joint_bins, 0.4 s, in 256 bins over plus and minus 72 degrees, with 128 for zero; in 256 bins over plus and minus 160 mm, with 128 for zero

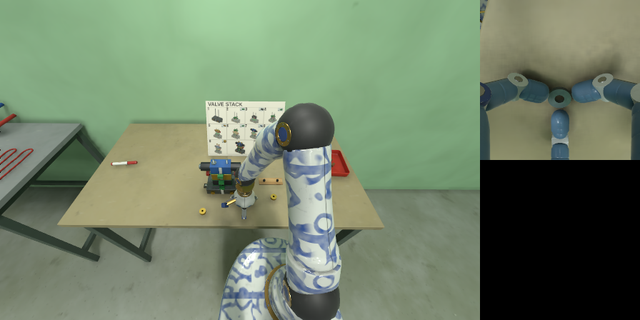R joints -8 31 17 130 -24 21 45, 380 134 -1, 1 1 -100, 100 -1 0, 25, tips 0 -20 132, 18 11 132, -18 11 132. Torso joints 569. Base. Head 0 48. Camera 19 151 732, 67 0 -74, 0 -100 0

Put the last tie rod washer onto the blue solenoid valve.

128 128 128 128 128 128 128 2 128 131 128 125 125 127 132 126 127 128 128 128 128 128 128
